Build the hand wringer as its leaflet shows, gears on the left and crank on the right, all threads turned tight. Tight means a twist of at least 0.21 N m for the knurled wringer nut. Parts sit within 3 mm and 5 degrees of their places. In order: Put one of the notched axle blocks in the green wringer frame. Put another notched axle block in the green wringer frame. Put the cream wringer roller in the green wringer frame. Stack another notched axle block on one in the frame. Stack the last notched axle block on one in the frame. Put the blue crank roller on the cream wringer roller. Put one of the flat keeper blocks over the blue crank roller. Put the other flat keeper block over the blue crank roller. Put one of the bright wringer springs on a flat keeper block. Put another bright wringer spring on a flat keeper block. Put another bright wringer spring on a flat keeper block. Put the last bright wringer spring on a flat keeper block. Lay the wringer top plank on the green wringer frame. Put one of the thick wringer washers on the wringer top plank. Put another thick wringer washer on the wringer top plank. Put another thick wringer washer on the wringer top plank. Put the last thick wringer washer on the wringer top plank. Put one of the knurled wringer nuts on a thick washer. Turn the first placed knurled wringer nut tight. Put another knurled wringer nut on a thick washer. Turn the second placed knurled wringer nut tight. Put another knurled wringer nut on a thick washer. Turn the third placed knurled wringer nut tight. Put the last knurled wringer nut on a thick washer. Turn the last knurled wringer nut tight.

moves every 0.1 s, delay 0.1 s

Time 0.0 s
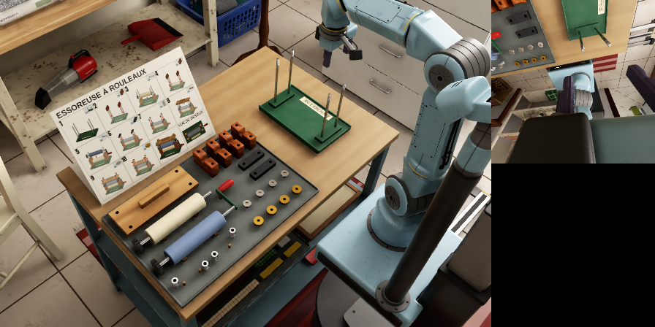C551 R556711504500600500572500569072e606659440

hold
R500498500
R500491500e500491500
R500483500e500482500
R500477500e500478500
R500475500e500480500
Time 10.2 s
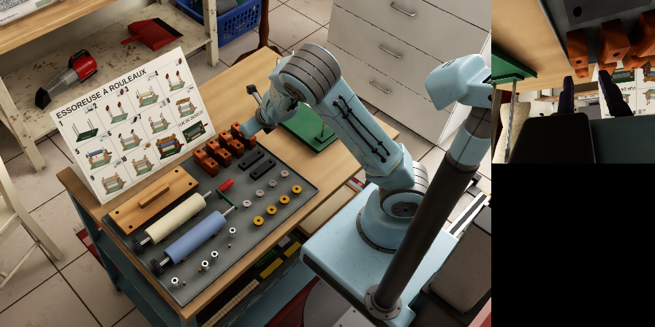C551 R507774503466587536428500431035e533662437

R500523500
R499518499
R499511499
R499505499
hold
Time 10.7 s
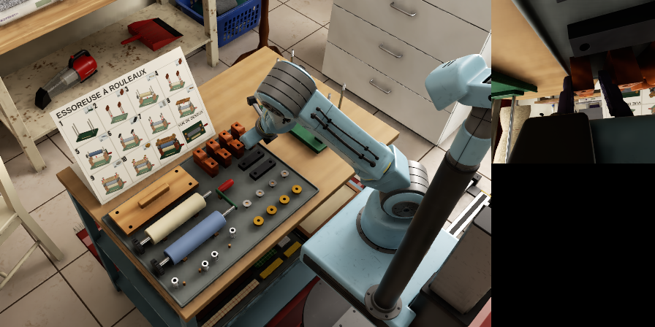C551 R508784503466587536427500431035e522673437

hold
R500500500500500500465
hold
hold
hold
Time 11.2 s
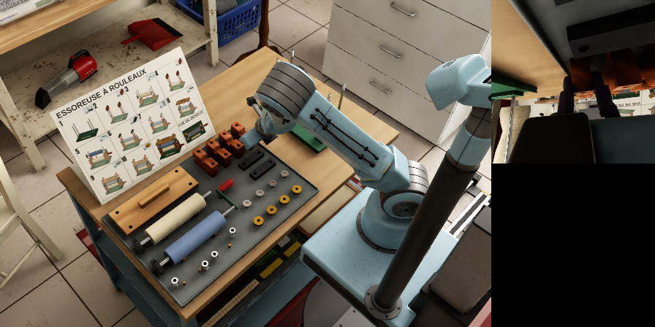C551 R508784503466587536428500431026e522673437

hold
hold
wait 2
R500487500
R501473501500499500500
R503462502499498500500
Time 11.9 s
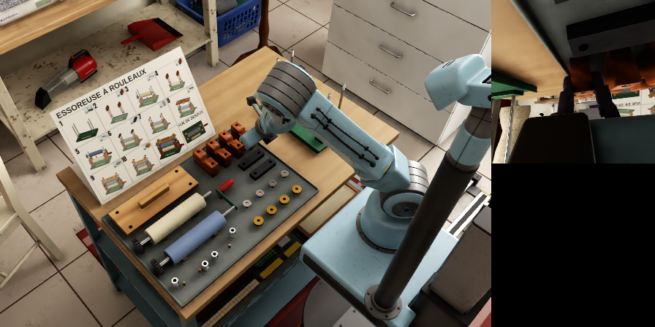C551 R507782503466587536428500431025e524671437

R503457505499496499500
R504462507499495498500e552466518
R505471509500494498500e540477516
R504479509500493498500e522488506
R504481508499493498500e510494497
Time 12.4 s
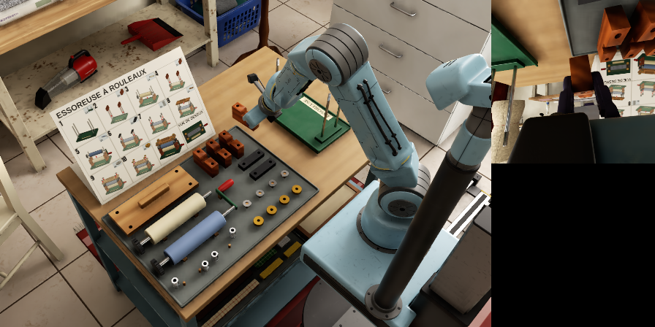C551 R510763506465588533433501426025e547653443

R506479510499492498500e504497492
R510475517499486497500e503498497
R515470525498479495500
R521469533497474494500
R523471537497471495500
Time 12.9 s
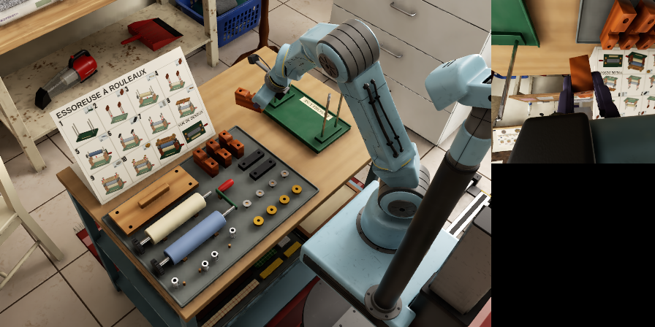C551 R514750514464591522453503412025e552651443

R523474537498470497500
R523474537498469499500
R524473538497469501500
R523474537497469502500
R523475538498469504500
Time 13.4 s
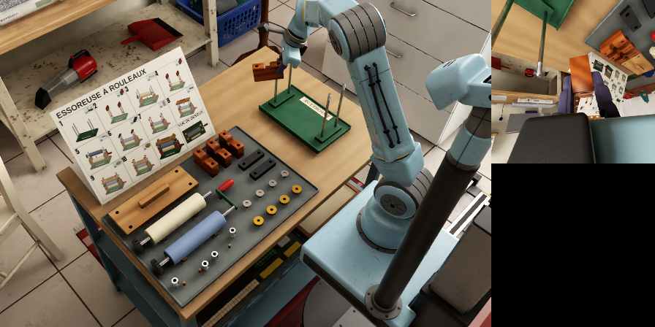C551 R527735534463593496508499400025e559654462

R522477537498470505500
R521483535497471506500
R520490532497473508500
R514501524498481507500
R508510514499489505500
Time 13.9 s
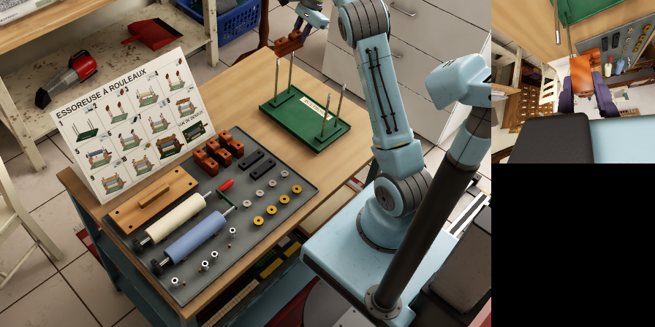C551 R539724553464589471559498419025e569666487

R502511505500495502500
R501508502
hold
R499501500
hold
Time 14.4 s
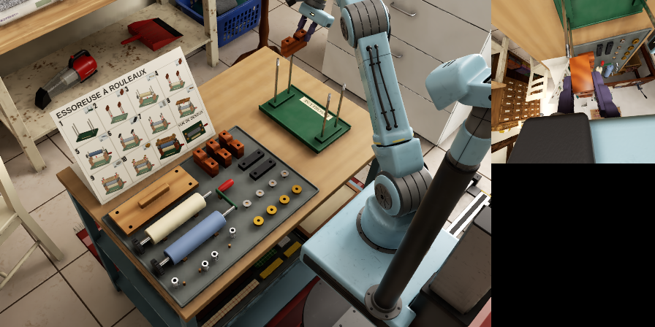C551 R542728557463587467567500426025e571671493

hold
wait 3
R495504501
R489507502
R486508502
R487507502500499501500
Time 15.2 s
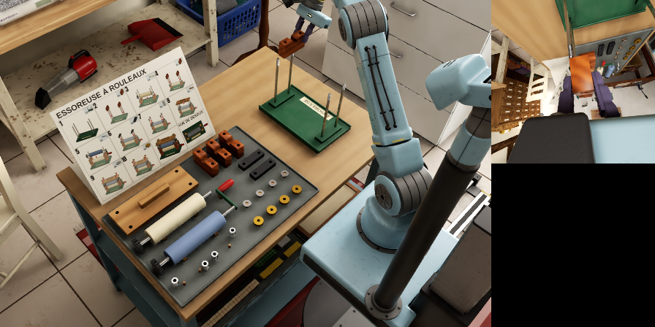C551 R539730557463587467567500426025e569672494

R492508501
R498507500
R500505499
R500507500
R500515500
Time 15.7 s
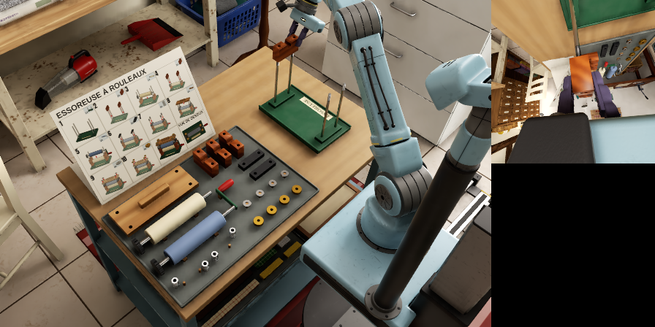C551 R536734558463587467568501426025e567674495

R501524500
R501532500
R500536500
R500538500
R500536500
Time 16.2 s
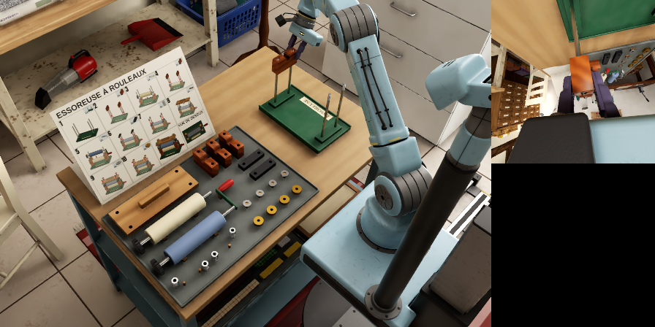C551 R536748558463587467568501426025e566678498

R500536500
R500537500
R500538500
R500536500
R500529500
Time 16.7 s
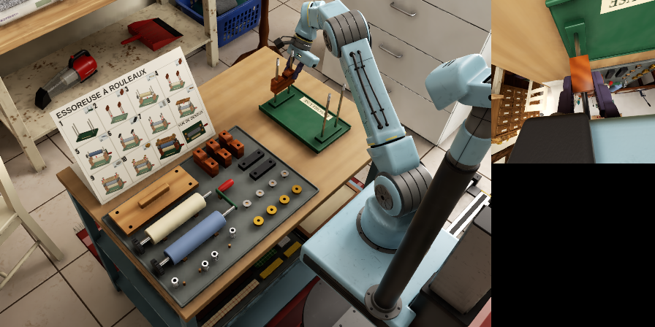C551 R536769558463587466568501426025e563686503

R500520500
R501512500
R501506500
hold
R500501500
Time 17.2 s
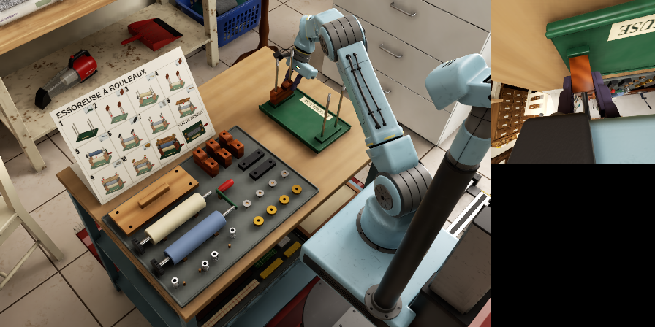C551 R536779558463587467568501426025e562691505

hold
hold
R500501500500500500510
hold
hold
hold
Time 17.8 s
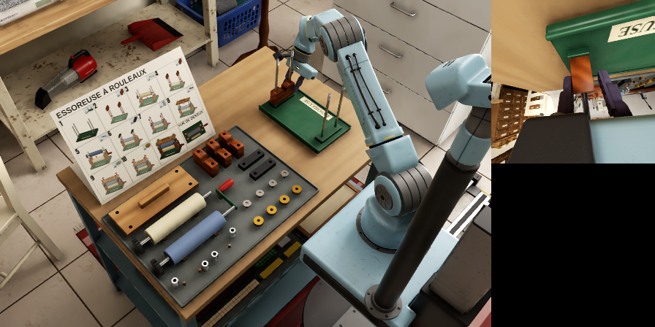C551 R536779558463587466568500426036e562692506

R499499501
R498499502
R498492501
R499480501
R500465500
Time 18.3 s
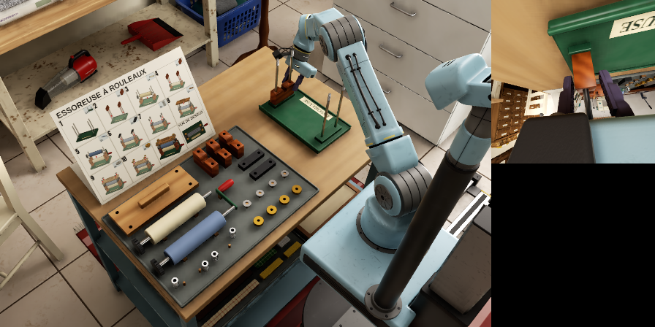C551 R535777558463587466568500426036e562691505

R500454500
R500446500
R500446500
R498446498500498500500
R494449493501495500500
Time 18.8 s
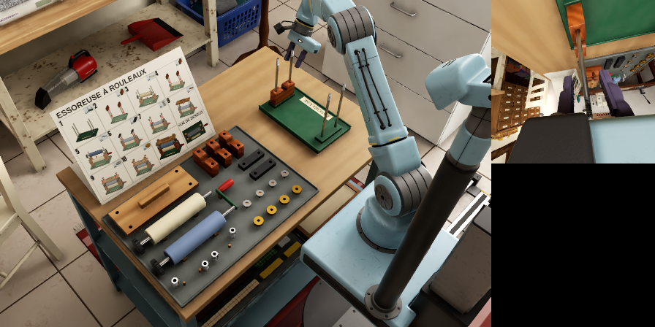C551 R535750558463587467568500426036e565680499

R488458486503490499500
R482470479505485498500
R475484472506479497500
R470499467506474497500
R467509464506472497500e476493479
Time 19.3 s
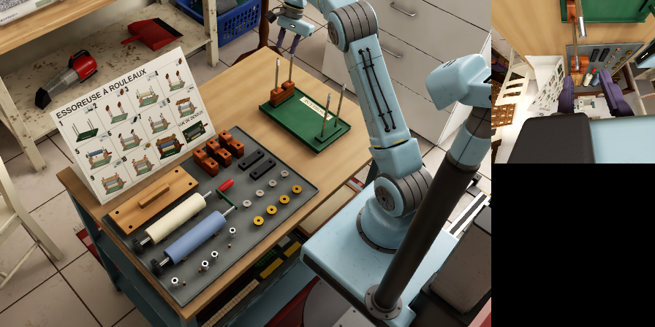C551 R526733547476591465586503448036e563671490

R467514463504472497500
R468515463503471497500
R468516464502471497500
R467516463500471497500
R467516462498471497500
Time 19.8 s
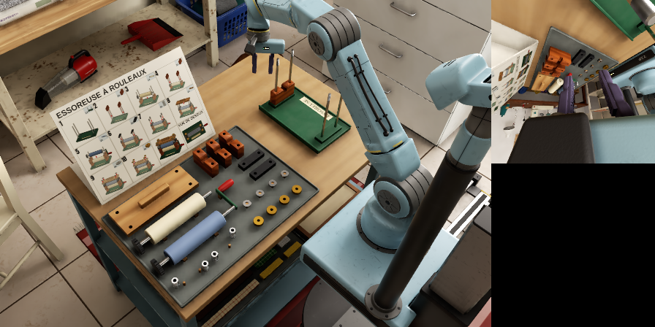C551 R508741527500593464600500501036e551669480

R468516463497471497500
R467518463496471497500
R468522464494472497500
R471528467493475497500
R476535473494479498500
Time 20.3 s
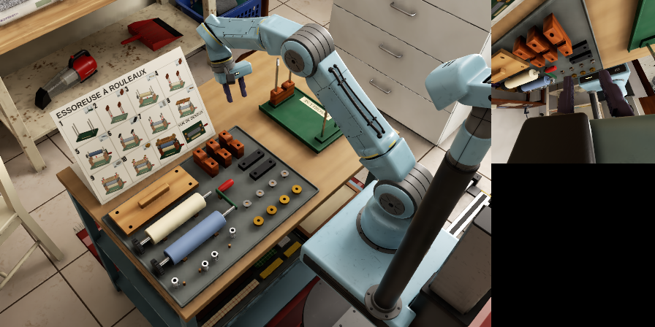C551 R490752508525590464585497552036e536677475

R481543479495484499500
R488540487497491499500
R494531493498496500500
R498520498499498500500
R500511500
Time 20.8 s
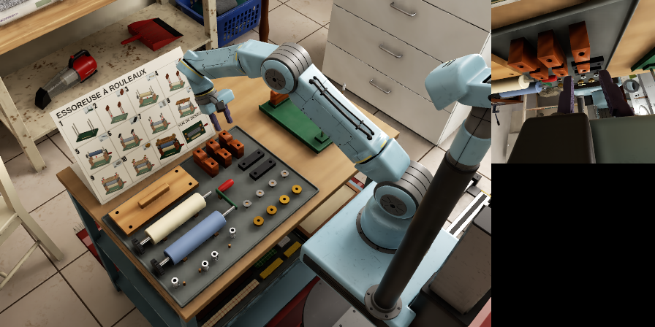C551 R483771499535586464572500569036e525690475

R500505500
hold
hold
hold
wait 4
R500508501
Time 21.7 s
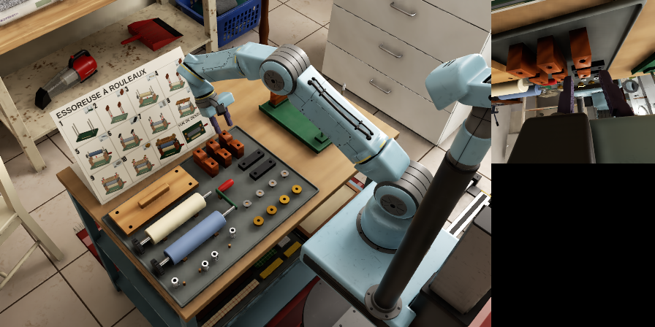C551 R483773499535586464572500570036e525692476

R500517502500501500500
R499520502
R500519501
R501516500
R501510501
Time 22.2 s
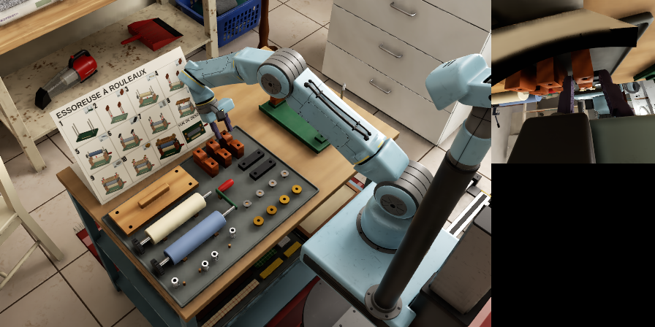C551 R483781500535586463572500569036e523696477

R501506501
R501504501
hold
hold
R500500500500500500464
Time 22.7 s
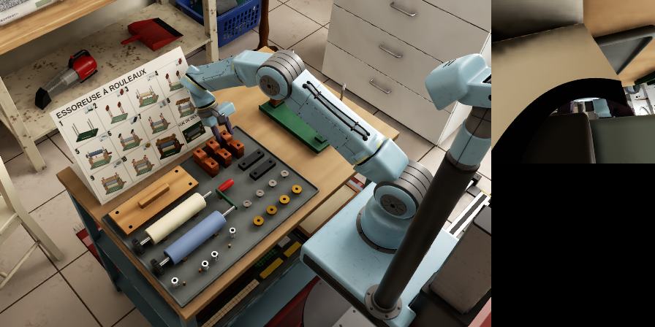C551 R483784500535586464572500569036e523698478

hold
hold
hold
hold
hold
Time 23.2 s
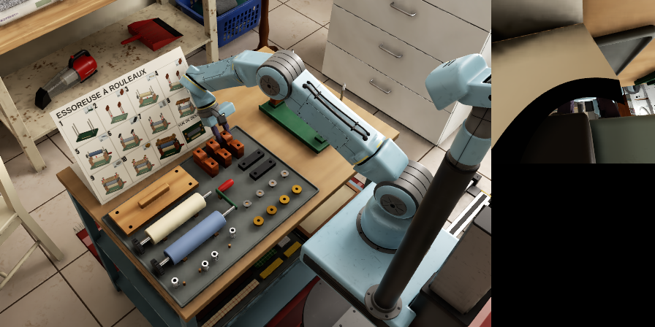C551 R483784500535586464572500569026e523698478

hold
hold
R500488500
R500474500
R504461501501501501500
R508455502502504501500
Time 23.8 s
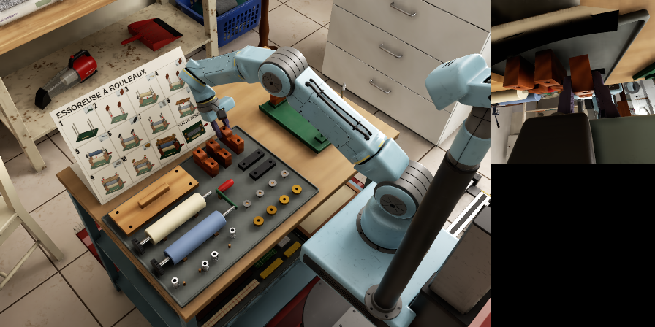C551 R484777500534587464572500569025e524695477

R515452503503508500500
R522456504503511500500
R530462505504514501500
R537468507505517502500
R541473508504520502500
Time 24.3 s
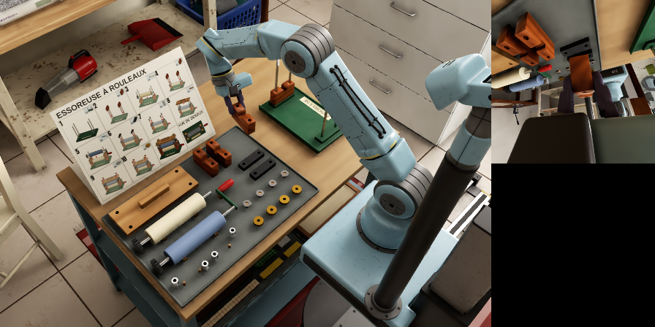C551 R496754503525590464585497553025e536675472

R543479508504521502500
R544482508504521501500
R545481508503522501500
R544481509502522502500
R543482509501521502500
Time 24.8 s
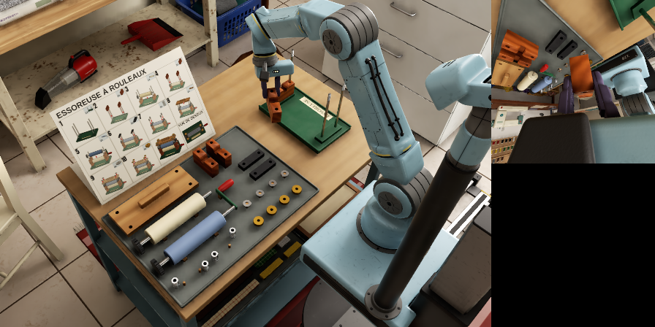C551 R519742507507593464599499514025e556658466

R545481508500522502500
R545481508499522502500
R544481509498522502500
R543482509498521502500
R545482509497522502500
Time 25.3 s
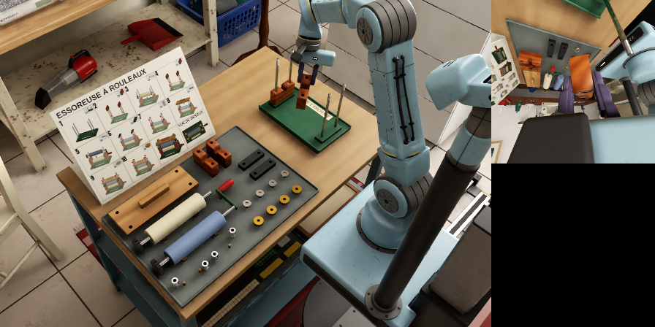C551 R544732511488593465596503473025e572649461

R545481508496522502500
R544483508495521502500
R544486508494521503500
R540494508494519503500
R534501507494516502500
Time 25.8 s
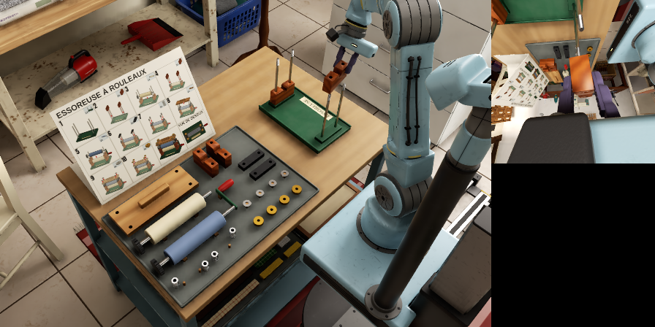C551 R568724516469589466577503436025e584645458

R523508505496511501500
R512512503498506500500
R504511501
R502506500
hold
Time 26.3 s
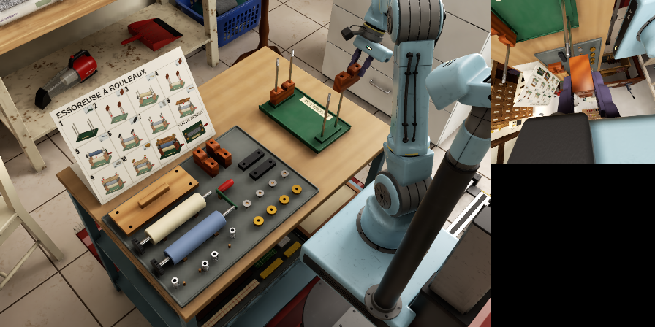C551 R577728517463586466567500426025e587646462

R500501500
hold
hold
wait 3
R494503501
R489506502
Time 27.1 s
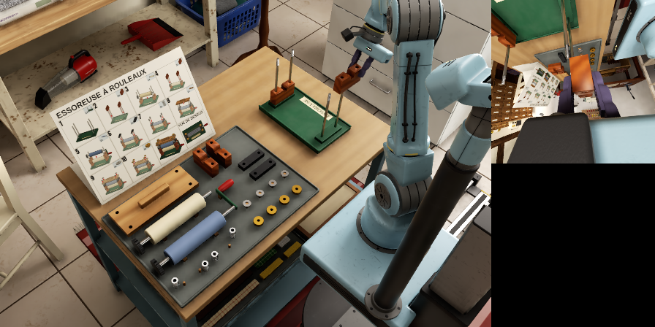C551 R577729517463587466567500426025e587646463

R486507503
R487507503
R492506501
R497506500500500501500
R501506500
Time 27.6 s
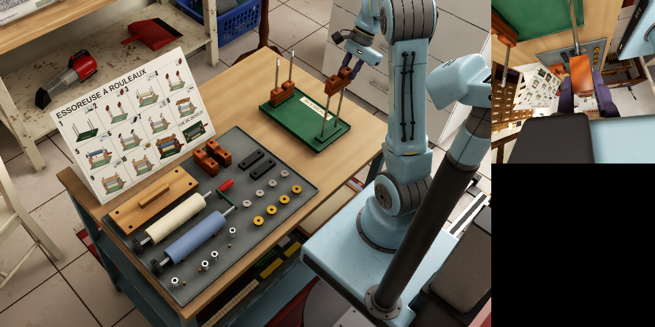C551 R571732519463587466567500426025e584648465

R501508500
R500516500
R500523500
R500530500
R500536500
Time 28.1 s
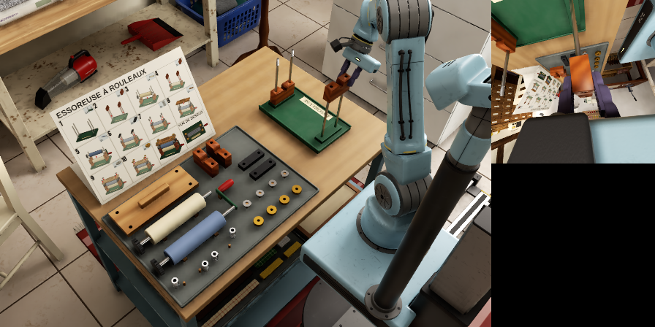C551 R571740519462586466567501426025e583650468

R500538500
R500537500
R500538500
R500537500
R500537500
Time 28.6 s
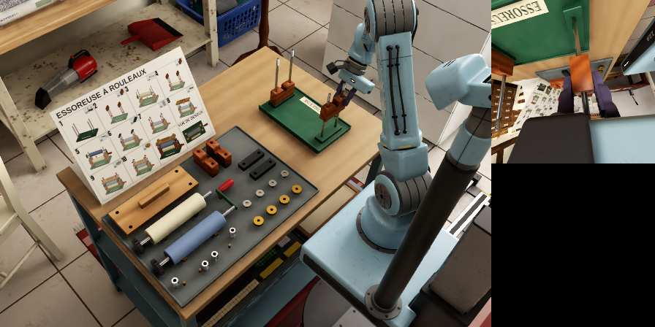C551 R571760519462586466567501426025e579657480

R500535500e491520521
R500529500
R500520500
R500512500
R500507500
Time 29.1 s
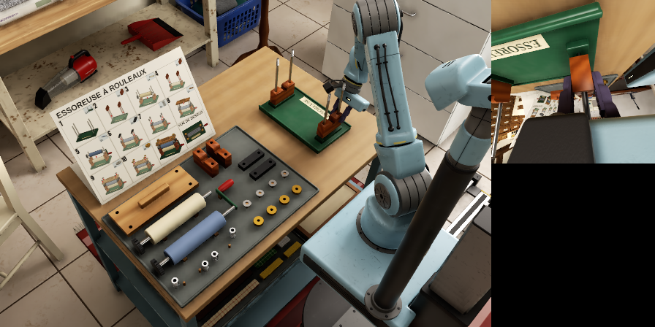C551 R571777518462586466567501426025e576666490

hold
hold
R500501500
hold
hold
R500501500500500500510
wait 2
